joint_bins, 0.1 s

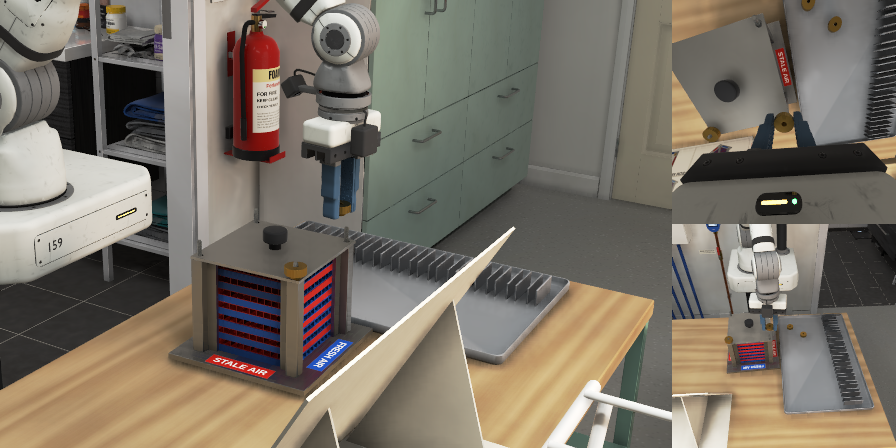R joints -8 27 104 0 49 -165, 572 69 190, 0 0 -100, 12 99 -1, 27. Torso joints 599. Base. Camera 1181 -1059 643, -45 82 -35, 87 49 3

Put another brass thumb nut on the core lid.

128 129 127 128 128 128 40 128 128 128 128
